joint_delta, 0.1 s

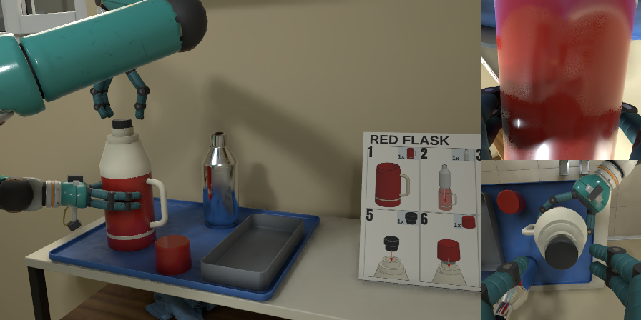R joints 106 62 -68 98 108 -100 -28, 453 -162 313, 0 1 -100, 0 100 1, 69, tips 0 -46 145, 12 40 146, -12 41 146. L joints 60 24 -78 108 -29 -51 -6, 452 -162 125, 72 -68 -14, 69 73 1, 104, tips 0 61 146, 12 -60 147, -12 -60 147. Torso joints 474. Base. Camera -357 -781 431, 90 38 -23, 38 -92 -3

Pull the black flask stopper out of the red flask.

R490501499508493509502491t500505500i500495500m500495500 L497499497495499501501485t500457497i500537499m500536499 B500500500
